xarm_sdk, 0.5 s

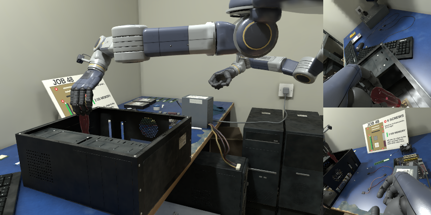R 565 -64 215, -59 58 -56, 74 67 -9, 8, tips 18 30 106, 18 64 108, 7 43 74, -10 40 66, -21 40 59. L 456 580 201, 0 1 -100, 60 -80 -1, 23, tips 16 -28 125, 22 -67 126, 4 -63 125, -13 -59 121, -28 -61 109. Base. Camera -421 692 411, 88 -40 -24, -42 -91 -2
right.set_servo_cartesian([564.8, -63.5, 214.8, -170.8, -55.2, 124.6])
right.set_gripper_position(71)
right.move_thumb(17.6, 30.4, 106.5)
right.move_index(17.6, 63.8, 107.9)
right.move_middle(6.6, 43.1, 74.4)
right.move_ring(-9.7, 40.1, 65.8)
right.move_little(-21.0, 39.6, 59.5)
left.set_servo_cartesian([455.9, 580.4, 201.1, -179.4, -0.1, 37.0])
left.set_gripper_position(202)
left.move_thumb(16.4, -27.5, 124.8)
left.move_index(21.9, -67.1, 125.6)
left.move_middle(4.2, -63.5, 125.0)
left.move_ring(-12.9, -59.0, 121.4)
left.move_little(-27.6, -60.8, 108.8)
base.move(0.0, 0.0, 0.0)

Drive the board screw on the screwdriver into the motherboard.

right.set_servo_cartesian([564.6, -63.7, 214.7, -170.9, -55.2, 124.7])
right.set_gripper_position(74)
right.move_thumb(17.6, 29.6, 106.6)
right.move_index(17.5, 63.7, 107.8)
right.move_middle(6.6, 43.2, 74.6)
right.move_ring(-9.7, 40.4, 64.9)
right.move_little(-21.7, 39.6, 58.9)
left.set_servo_cartesian([456.2, 577.3, 191.2, -179.4, 0.5, 63.1])
left.set_gripper_position(69)
left.move_thumb(20.4, -56.5, 114.7)
left.move_index(19.7, -45.0, 117.6)
left.move_middle(4.1, -57.4, 123.1)
base.move(0.1, 0.0, 0.0)
